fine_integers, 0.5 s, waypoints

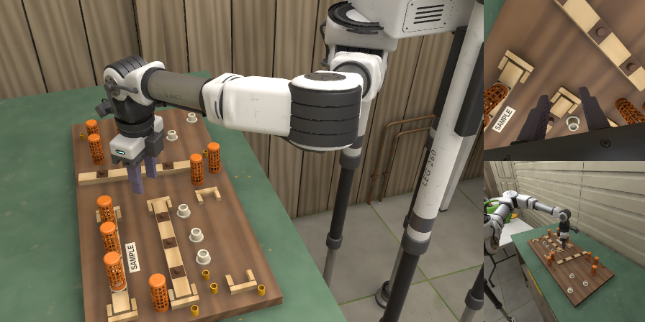R 671 -3 83, 0 0 -100, -64 -77 0, 41. Base. Camera 708 753 702, -24 -75 -62, -95 30 0
67125,-320,8325,-29561,10634,10,4094,0,0,0

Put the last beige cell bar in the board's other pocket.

68450,-9259,7438,-31313,1835,51,4094,-24,14,0
